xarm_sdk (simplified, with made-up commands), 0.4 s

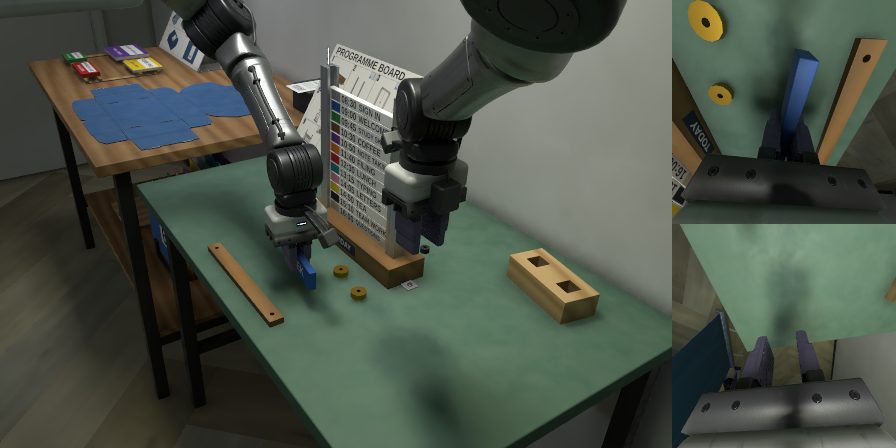R 354 -312 940, 0 1 -100, 100 0 0, 30. L 309 -51 772, 0 0 -100, -99 15 0, 11. Camera -94 -813 1337, 46 73 -50, 85 -53 1
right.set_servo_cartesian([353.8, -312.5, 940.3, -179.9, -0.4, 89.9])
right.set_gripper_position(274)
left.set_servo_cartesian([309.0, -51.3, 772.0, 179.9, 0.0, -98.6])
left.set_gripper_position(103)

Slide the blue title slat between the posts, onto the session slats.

right.set_servo_cartesian([354.0, -312.3, 940.4, -179.9, -0.3, 89.9])
left.set_servo_cartesian([337.0, -42.7, 880.3, 173.9, 0.4, -95.6])
left.set_gripper_position(3)
